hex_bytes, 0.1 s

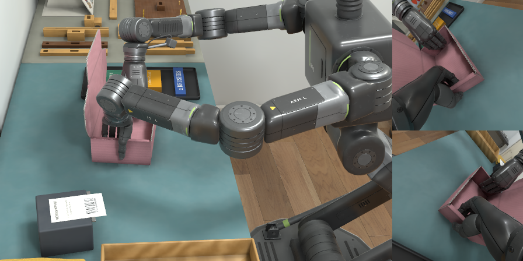R -118 909 1492, -8 98 18, 13 19 -97, 5, tips 15 38 123, 21 58 125, 4 56 124, -12 57 120, -27 54 109. L -140 911 1268, -5 98 -18, 1 -18 -98, 4, tips 15 -38 122, 21 -57 124, 4 -58 125, -13 -58 121, -28 -57 109. Base. Camera 1722, 3 55 84, 100 -5 0

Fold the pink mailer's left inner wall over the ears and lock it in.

8008067F378F80C85BF8881A79981A80084180D7FF82780D8008008008008008007F28017F585A8007FBFFF7E98A884180679A8277F77C181A7F37F480D8027F580D800800800
